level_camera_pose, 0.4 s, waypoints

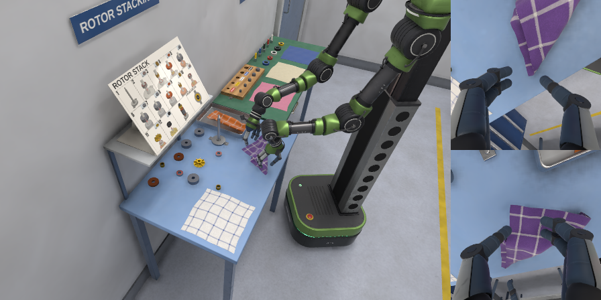R 161 1087 1190, -2 100 -1, 64 2 77, 47, tips 0 -32 146, 12 32 147, -12 32 147. L 231 1088 1019, -22 97 -1, 94 22 26, 45, tips 0 32 146, 12 -30 147, -12 -31 147. Base. Camera 1153, 2 70 71, 100 -2 0
R540772548498600499564502577047t500500500i500500500m500500500 L558772505478597499594522526045t500500500i500500500m500500500 B500500500

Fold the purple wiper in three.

R540784547502600502565497576047 L558784507497600499598503521045
